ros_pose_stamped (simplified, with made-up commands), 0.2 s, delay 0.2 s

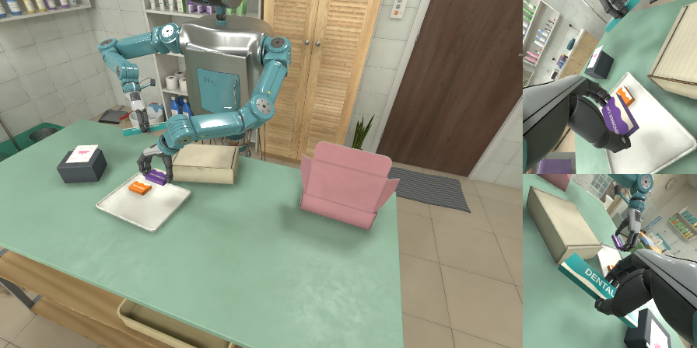R 410 -190 913, 9 10 -99, 70 70 14, 31, tips 15 22 124, 21 68 125, 4 69 125. L 615 20 886, 17 -6 -98, 4 100 -5, 70, tips 14 -3 124, 21 -87 125, 4 -88 125. Base. Camera 1144 575 1465, -73 -26 -63, -36 93 3
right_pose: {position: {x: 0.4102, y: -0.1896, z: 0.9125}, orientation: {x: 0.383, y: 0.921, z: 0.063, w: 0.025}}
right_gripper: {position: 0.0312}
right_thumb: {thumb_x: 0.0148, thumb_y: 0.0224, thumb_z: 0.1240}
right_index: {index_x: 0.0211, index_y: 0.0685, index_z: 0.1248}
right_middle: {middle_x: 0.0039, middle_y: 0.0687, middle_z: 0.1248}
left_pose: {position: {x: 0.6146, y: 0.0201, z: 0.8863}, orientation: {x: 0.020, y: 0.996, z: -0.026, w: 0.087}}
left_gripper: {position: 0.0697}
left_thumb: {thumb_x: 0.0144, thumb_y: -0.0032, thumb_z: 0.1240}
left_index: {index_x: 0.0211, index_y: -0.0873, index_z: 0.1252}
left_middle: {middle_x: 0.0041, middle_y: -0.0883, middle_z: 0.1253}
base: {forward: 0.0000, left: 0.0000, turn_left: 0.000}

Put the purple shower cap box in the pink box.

right_pose: {position: {x: 0.4102, y: -0.1895, z: 0.9128}, orientation: {x: 0.383, y: 0.921, z: 0.063, w: 0.025}}
right_gripper: {position: 0.0163}
right_thumb: {thumb_x: 0.0155, thumb_y: 0.0323, thumb_z: 0.1221}
right_index: {index_x: 0.0209, index_y: 0.0627, index_z: 0.1234}
right_middle: {middle_x: 0.0040, middle_y: 0.0657, middle_z: 0.1240}
left_pose: {position: {x: 0.5922, y: 0.0340, z: 0.9060}, orientation: {x: 0.012, y: 0.996, z: -0.035, w: 0.081}}
left_gripper: {position: 0.0547}
left_thumb: {thumb_x: 0.0153, thumb_y: -0.0141, thumb_z: 0.1244}
left_index: {index_x: 0.0210, index_y: -0.0797, index_z: 0.1252}
left_middle: {middle_x: 0.0041, middle_y: -0.0852, middle_z: 0.1251}
